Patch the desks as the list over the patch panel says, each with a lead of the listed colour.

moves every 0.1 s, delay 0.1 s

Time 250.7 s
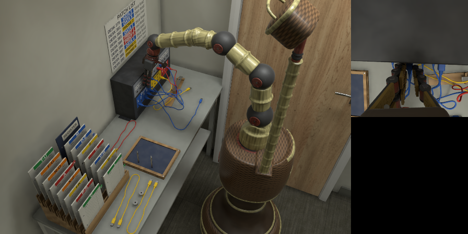C545 R458823641481598497536510593012e553721589

hold
R502498498
hold
hold
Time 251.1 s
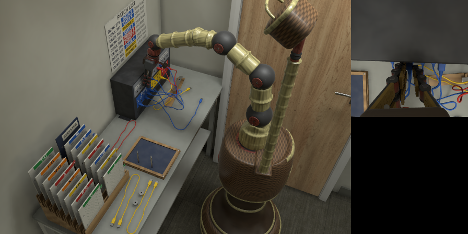C545 R458823641480598497536510593012e555720588

R502498498500500500510
R502498498500500500506
hold
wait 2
R501498499
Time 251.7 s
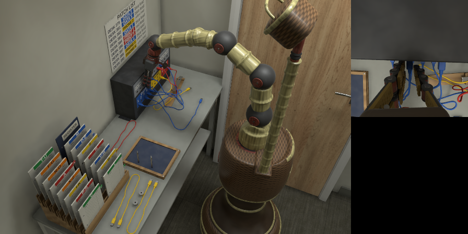C545 R458823641480598497536510593019e555720588

R502499498
R505499497502501501500
R508500495505502501500
R512501492507504501500
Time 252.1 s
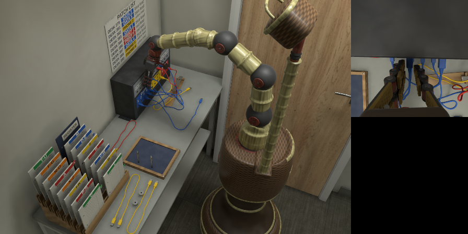C545 R459824640479598500537508593019e556719587

R512502491507504501500
R509501493505503501500
R505501496503502501500
R503500499
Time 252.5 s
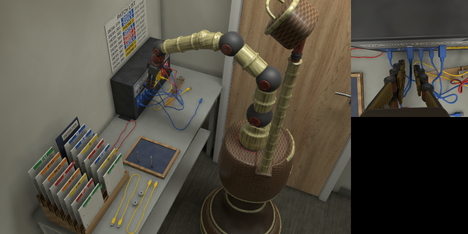C545 R463825637478597509541501591019e562716581

Re498505501
hold
hold
hold
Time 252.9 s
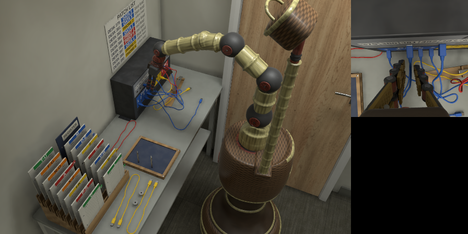C545 R464825637478597510542501591019e563717580

hold
hold
R501499500500500500481
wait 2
R501498499
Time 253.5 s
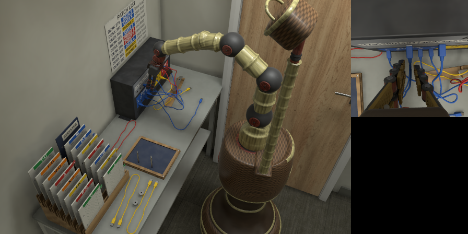C545 R464825637478597510542501591018e562717581

hold
hold
hold
hold
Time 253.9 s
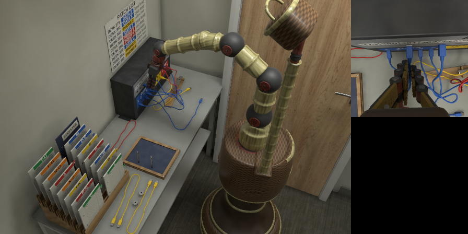C545 R463825637478597510542501591004e562717580

hold
hold
hold
hold
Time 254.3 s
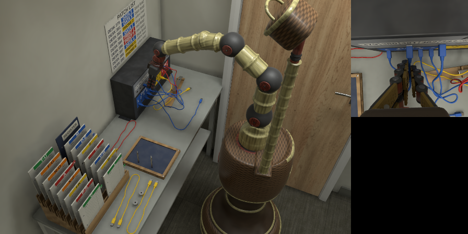C545 R463825637478597510542501591003e563717580

hold
hold
R502498500
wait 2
R500498501
R498498502
R496498503
R494497503
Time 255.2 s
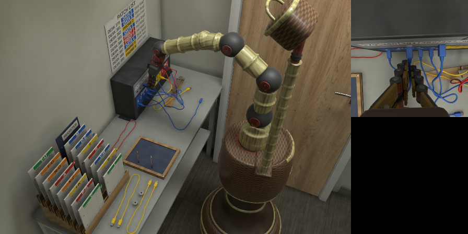C545 R463825637478597509541501591003e562717581

R493497504
R492496505
R492496505
hold
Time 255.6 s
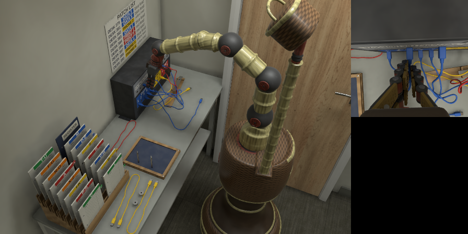C545 R462825638479597509541501591003e560718582

R493496504
hold
R493497504
R494497505
R496497503
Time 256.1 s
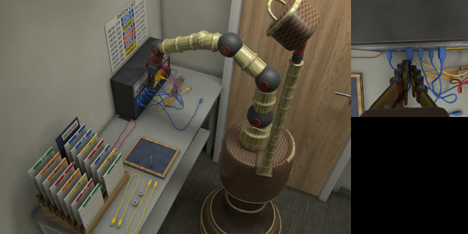C545 R462825638480598509541501591003e559718582

R499498501
R500499501
R501499500
hold
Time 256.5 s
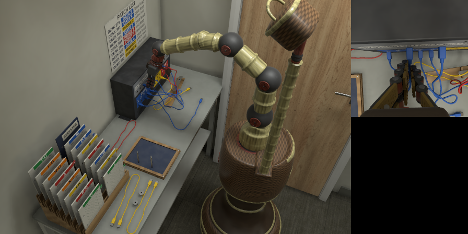C545 R462825638478597509541501591003e561718582

hold
R500498501500500500520
hold
hold
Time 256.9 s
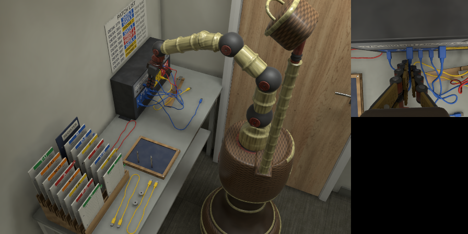C545 R463825638478597509541501591003e561717581

hold
hold
hold
hold
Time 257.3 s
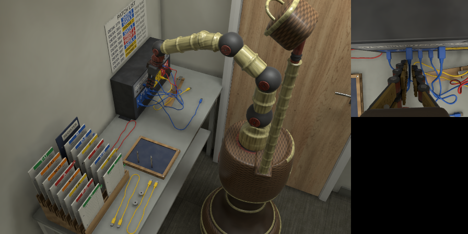C545 R463825638478597509541501591012e561717581

hold
R502499499
R504498498
R505498497
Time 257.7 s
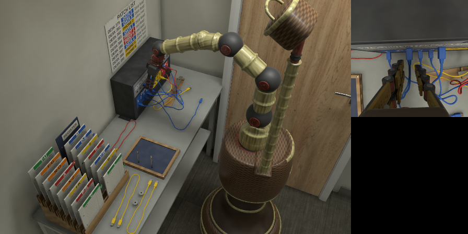C545 R462825638478597509541501591024e561717581

R504498498
hold
hold
R503492498
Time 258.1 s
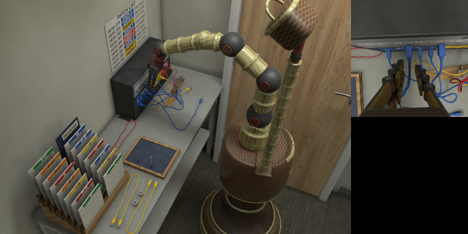C545 R464825638478597509541501591024e562717581

R507485497500501500500
R514476497500504500500
R522473500500508500500
R529475508500518500500
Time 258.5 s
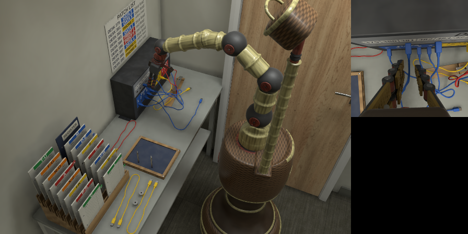C545 R467820637478597510544501590024e566714579

R534482517500529500500
R535490527499538499500
R536496534499543499500
R535499538499546499500
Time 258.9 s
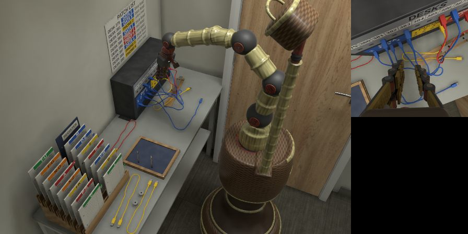C545 R480812644484597517575501566024e574710576

R536499538499546499500
R537499538499546499500
R537500538499546499500
R536502537500545500500
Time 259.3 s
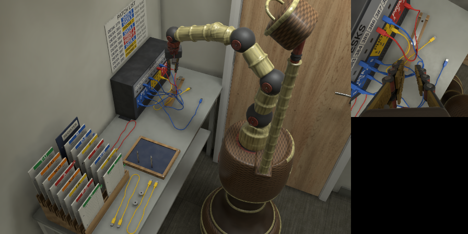C545 R495812661499598521600501503024e573711581

R533507534500542500500
R527517527500533500500
R520529520500525500500
R513542513500517499500
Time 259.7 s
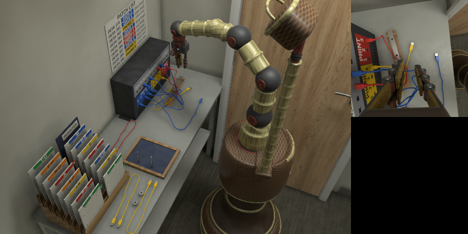C545 R509816676511598517584500446024e570714591

R508549508500510499500
R506549504501507500500
R506542503501506501500
R505530502501504501500
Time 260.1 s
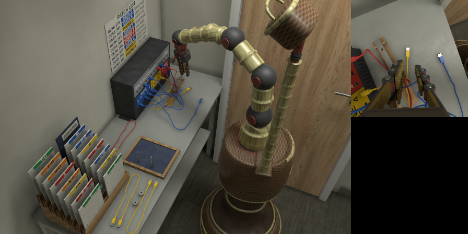C545 R513836680515598514571499430024e565722599

R503518501500502500500
R502507500500501500500
R501501499
hold
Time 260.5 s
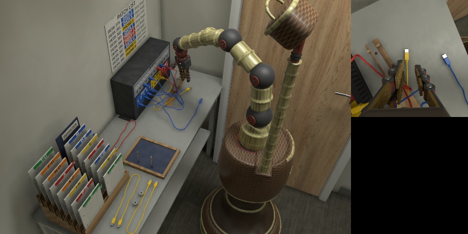C545 R514846681515598513568499427024e563726602

hold
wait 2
R500498499
hold
R500498498
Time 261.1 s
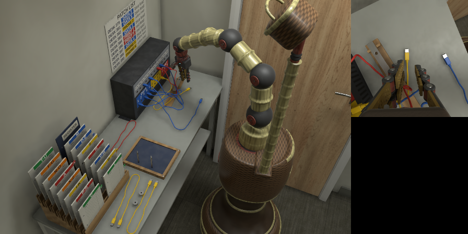C545 R514846681515598513568500427024e563726602

hold
hold
hold
R501505501
R502514503500501500500
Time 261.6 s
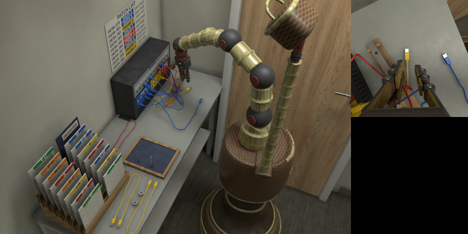C545 R514846681515598513568500427024e563726602

R502526505
R502533506501501500500
R502535505501501500500
R502531502
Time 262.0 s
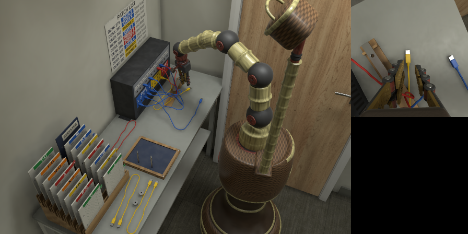C545 R515857684516598513567499426024e561731607

R502524500
R501517499
R500509499
R500504499
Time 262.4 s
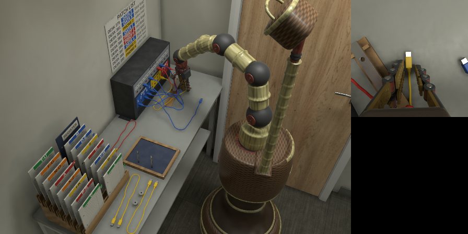C545 R515869684516598513567499426024e558737611

hold
R501500499
hold
hold
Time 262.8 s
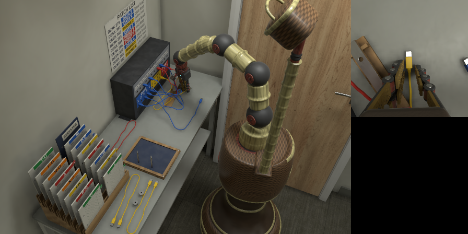C545 R515870685515598514567500426023e557738611

R501500498500500500476
hold
hold
hold
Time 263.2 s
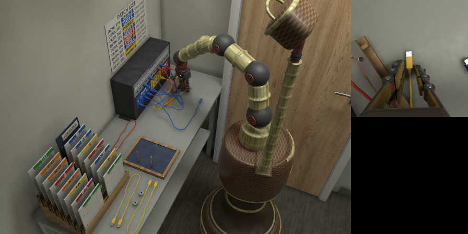C545 R515870685515598514567500426023e558738611

hold
hold
hold
hold
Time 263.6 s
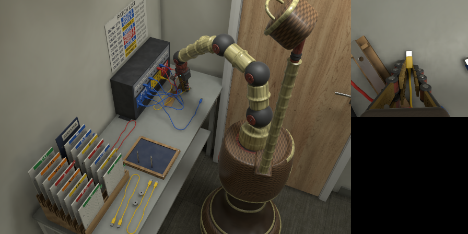C545 R515870685515598514567500426013e558738611

hold
hold
hold
hold
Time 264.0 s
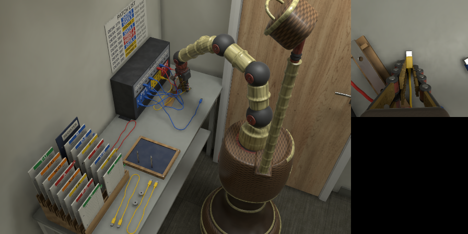C545 R515870684515598514567500426012e558738611

R503494500500499500500
R505487502500495500500
R511478507500487500500
R519472512500478500500
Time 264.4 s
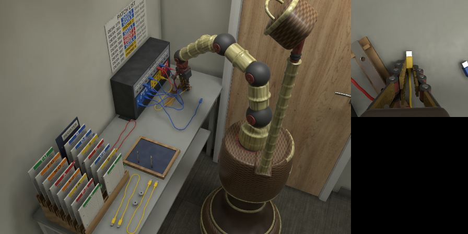C545 R516867685514598515571500430012e559736610

R527471518500468500500
R531470521500460499500
R526467521500457499500
R516461519501457499500
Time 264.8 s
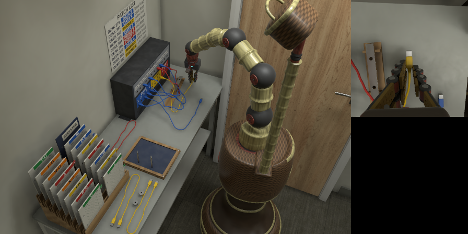C545 R528855694505598519597500474012e569728608

R506455515501457499500
R498451512500457499500
R493447511500458499500
R492447510500461499500
